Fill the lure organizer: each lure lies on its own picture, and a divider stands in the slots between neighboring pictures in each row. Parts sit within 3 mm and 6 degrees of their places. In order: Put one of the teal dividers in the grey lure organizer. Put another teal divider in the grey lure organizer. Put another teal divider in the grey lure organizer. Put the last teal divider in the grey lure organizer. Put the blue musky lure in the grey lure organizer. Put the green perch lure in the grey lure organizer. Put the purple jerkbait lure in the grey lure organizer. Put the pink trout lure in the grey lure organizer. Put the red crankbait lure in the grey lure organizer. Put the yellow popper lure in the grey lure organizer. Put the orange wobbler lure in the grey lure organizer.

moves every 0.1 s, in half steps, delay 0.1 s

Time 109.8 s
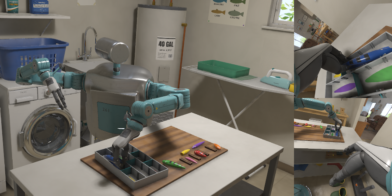C517 R405626617545588512526500403096t515488623i521606624m504606625e333615685 L485650519504600493563502578001t515463624i524447626m507446625e546604595

L500500500500496500500
L500500500500490500500t500498499m500500501
L500500500500488500500
hold
hold
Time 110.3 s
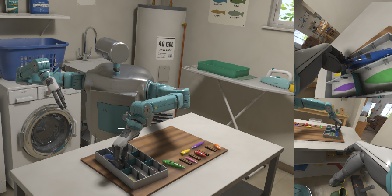C517 R405626617545588512526500403096t515488623i521606624m504606625e333615685 L485650519505600494558502582000t515459623i524449625m507448625e546604595

hold
Lt500501500i500498500m500498500
Lt500502501i500497501
Lt500508501i501491501m500492501
Lt500512501i500488501m500489501
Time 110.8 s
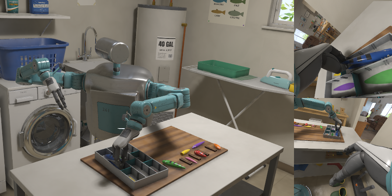C517 R405626617545588512526500403096t515488623i521606624m504606625e333615685 L485650519505600494558502582001t515462624i524446625m507446625e546604595

Li500490500
Lt500506500
Lt500501500
Lt500499500
L500496500
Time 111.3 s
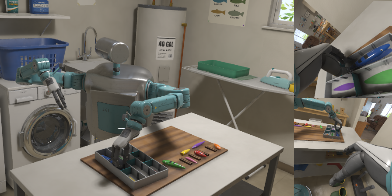C517 R405626617545588512526500403096t515488623i521606624m504606625e333615685 L485650519505600494558502582020t515471624i524436626m507436626e546604595

L500492500
L496482499
L491470495
L486468490
L482480483
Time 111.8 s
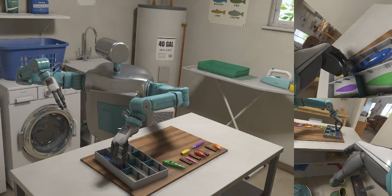C517 R405626617545588512526500403096t515488623i521606624m504606625e333615685 L483644518505600494558502582019t515471624i524436626m507436626e543602594

L481492485
hold
hold
hold
hold
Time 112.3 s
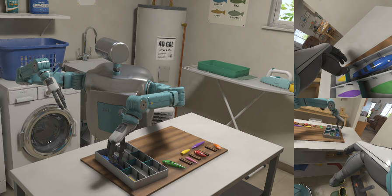C517 R405626617545588512526500403096t515488623i521606624m504606625e333615685 L481644516505600494558502582019t515470624i524436626m507436626e539602594

hold
Lt500504501i500494502m499503497
Lt500517502i498480503m498515485
Lt500530501i497468501m499519468
Lt500534499i493467497m501516458
Lt500527496i495477495m501507467
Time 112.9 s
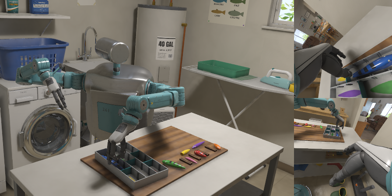C517 R405626617545588512526500403096t515488623i521606624m504606625e333615685 L481644516505600494558502582058t515502626i519401626m506457588e540602594

Li494489496m501501483
Lm500501494
Lm500499496
Lt500502500
hold
